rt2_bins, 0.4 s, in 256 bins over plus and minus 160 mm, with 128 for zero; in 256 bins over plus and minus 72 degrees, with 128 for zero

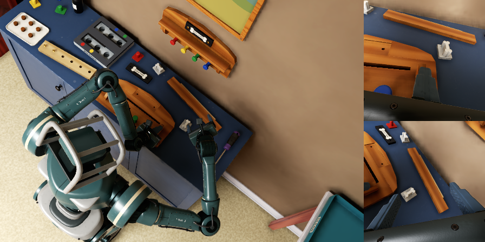R 515 -204 221, 60 49 -63, 80 -40 44, 90. L 433 -65 72, 83 -10 -55, -11 -99 1, 0. Base. Camera -149 -333 1671, 39 12 -91, 61 -78 16

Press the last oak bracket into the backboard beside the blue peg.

0 128 128 128 128 128 128 47 129 125 148 126 123 128 243 128 128 128
